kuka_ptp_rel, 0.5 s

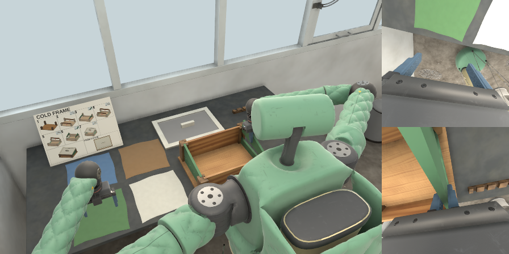R joints 90 60 -104 123 88 -81 63, 596 -273 123, -13 0 -99, 0 -100 0, 12. L joints 89 109 -90 136 -90 89 -153, 395 570 233, 0 0 -100, 0 -100 0, 110. Torso joints 700. Base. Camera -419 497 1235, 72 -29 -63, -39 -92 -3

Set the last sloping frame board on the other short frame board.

R: PTP_REL {A1 -0.50, A2 -0.73, A3 -0.13, A4 -1.41, A5 1.72, A6 -0.77, A7 -0.96}
R: GRIP(0.0)
